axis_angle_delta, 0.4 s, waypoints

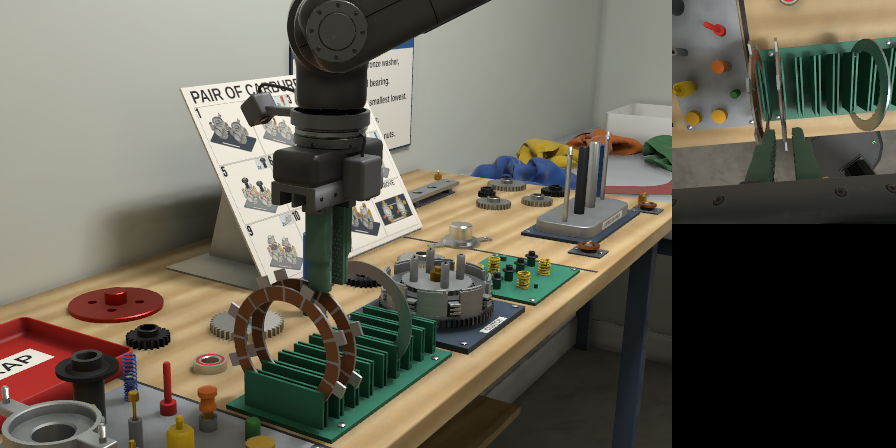R 619 -112 140, 0 -1 -100, -66 -75 0, 16. Base. Camera 713 662 394, -13 -96 -26, -99 13 1

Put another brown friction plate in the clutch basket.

position: 0.0 0.0 0.4; rotation: -0.13 -0.99 0.03 0.1; gripper: 0.0
